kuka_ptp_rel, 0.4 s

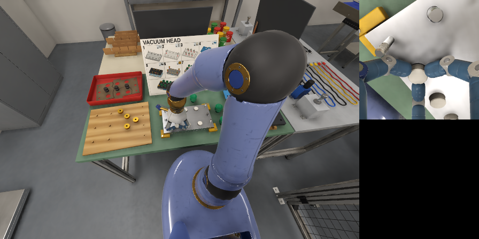R joints 7 10 27 134 -6 38 84, 355 102 26, -1 2 -100, 50 -86 -2, 19, tips 0 -19 132, 14 8 132, -16 8 132. Torso joints 445. Base. Head -9 57. Camera 9 141 635, 53 -8 -84, -15 -99 0

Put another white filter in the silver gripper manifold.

PTP_REL {A1 -1.10, A2 0.13, A3 -0.16, A4 0.12, A5 -1.76, A6 -0.19, A7 2.32}
GRIP(4.2)
